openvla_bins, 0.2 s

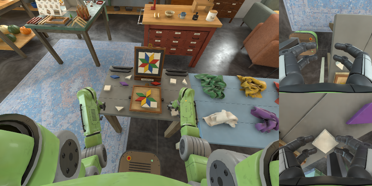R 284 151 843, 0 56 83, 75 55 -37, 48, tips 19 -33 132, 18 31 131, -18 31 131, -18 -31 131. L -286 153 783, 0 56 83, 9 -83 56, 41, tips 18 29 130, 18 -29 131, -18 -28 131, -18 29 131. Base. Camera 802, 0 -56 -83

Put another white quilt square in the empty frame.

129 129 130 128 128 128 86 128 129 127 128 126 128 128 126 128 128 129 128 128 128 128 128 128 128 83 128 128 128 128 128 128 128 128 128 128 128 128 128 128 128
